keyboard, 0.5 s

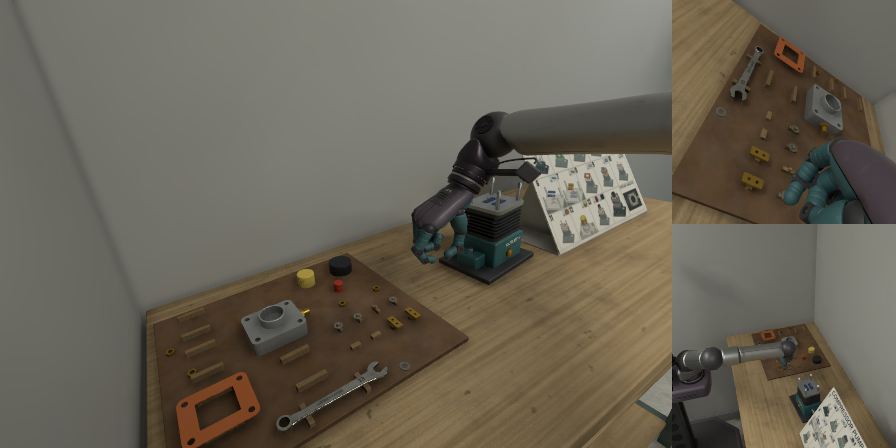R 160 313 516, 1 100 0, -94 1 -33, 9, tips 17 30 106, 17 64 108, 6 43 74, -10 41 66, -22 40 59. Base. Camera 417, -3 40 92, 100 9 0

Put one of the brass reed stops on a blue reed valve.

> a19 f14 s17 q8
